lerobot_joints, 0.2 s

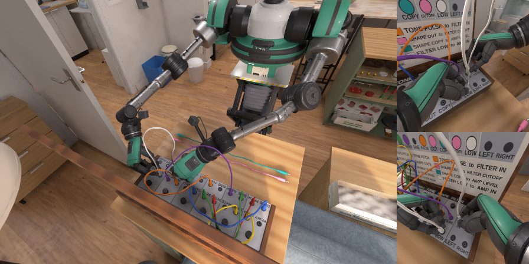R joints 62 25 -39 44 82 -58 1, 676 -178 91, -11 59 -80, 99 13 -4, 0, tips 13 37 124, 16 57 126, 7 44 66, -10 42 59, -21 41 53. L joints 60 -1 -48 47 59 -46 26, 631 -129 81, -14 -60 -79, -97 23 0, 0, tips 15 -36 125, 16 -55 126, 7 -45 63, -10 -43 56, -22 -42 51. Torso joints 337. Base. Camera 877 145 635, -57 -37 -73, -46 88 -8
{"right_j1.pos": 61.7, "right_j2.pos": 25.3, "right_j3.pos": -39.4, "right_j4.pos": 44.0, "right_j5.pos": 82.3, "right_j6.pos": -58.0, "right_j7.pos": 0.9, "right_grip.pos": 0, "right_thumb_x.pos": 13.0, "right_thumb_y.pos": 36.8, "right_thumb_z.pos": 124.2, "right_index_x.pos": 15.9, "right_index_y.pos": 56.9, "right_index_z.pos": 126.0, "right_middle_x.pos": 6.8, "right_middle_y.pos": 43.8, "right_middle_z.pos": 65.9, "right_ring_x.pos": -10.0, "right_ring_y.pos": 42.1, "right_ring_z.pos": 59.2, "right_little_x.pos": -21.2, "right_little_y.pos": 40.6, "right_little_z.pos": 53.4, "left_j1.pos": 59.9, "left_j2.pos": -1.2, "left_j3.pos": -48.0, "left_j4.pos": 47.4, "left_j5.pos": 58.5, "left_j6.pos": -45.8, "left_j7.pos": 26.2, "left_grip.pos": 0, "left_thumb_x.pos": 15.4, "left_thumb_y.pos": -36.4, "left_thumb_z.pos": 124.9, "left_index_x.pos": 16.1, "left_index_y.pos": -55.2, "left_index_z.pos": 125.8, "left_middle_x.pos": 7.0, "left_middle_y.pos": -44.7, "left_middle_z.pos": 63.0, "left_ring_x.pos": -9.7, "left_ring_y.pos": -42.9, "left_ring_z.pos": 56.3, "left_little_x.pos": -21.8, "left_little_y.pos": -42.0, "left_little_z.pos": 51.0, "t1.pos": 336.9, "forward.pos": 0.0, "left.pos": 0.0, "turn_left.pos": 0.0}

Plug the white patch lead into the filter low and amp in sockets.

{"right_j1.pos": 61.9, "right_j2.pos": 25.1, "right_j3.pos": -39.4, "right_j4.pos": 43.4, "right_j5.pos": 82.4, "right_j6.pos": -58.0, "right_j7.pos": 0.5, "right_grip.pos": 0, "right_thumb_x.pos": 14.6, "right_thumb_y.pos": 43.8, "right_thumb_z.pos": 122.2, "right_index_x.pos": 17.0, "right_index_y.pos": 49.9, "right_index_z.pos": 123.6, "right_middle_x.pos": 6.8, "right_middle_y.pos": 43.7, "right_middle_z.pos": 66.0, "right_ring_x.pos": -10.1, "right_ring_y.pos": 42.1, "right_ring_z.pos": 59.3, "right_little_x.pos": -20.8, "right_little_y.pos": 40.7, "right_little_z.pos": 52.8, "left_j1.pos": 59.9, "left_j2.pos": -1.6, "left_j3.pos": -48.1, "left_j4.pos": 46.5, "left_j5.pos": 58.6, "left_j6.pos": -45.6, "left_j7.pos": 25.8, "left_grip.pos": 0, "left_thumb_x.pos": 16.6, "left_thumb_y.pos": -50.9, "left_thumb_z.pos": 120.3, "left_index_x.pos": 18.4, "left_index_y.pos": -41.6, "left_index_z.pos": 120.7, "left_middle_x.pos": 6.9, "left_middle_y.pos": -44.6, "left_middle_z.pos": 63.3, "left_ring_x.pos": -9.8, "left_ring_y.pos": -43.0, "left_ring_z.pos": 56.7, "left_little_x.pos": -21.4, "left_little_y.pos": -41.5, "left_little_z.pos": 51.4, "t1.pos": 336.7, "forward.pos": 0.0, "left.pos": 0.0, "turn_left.pos": 0.0}
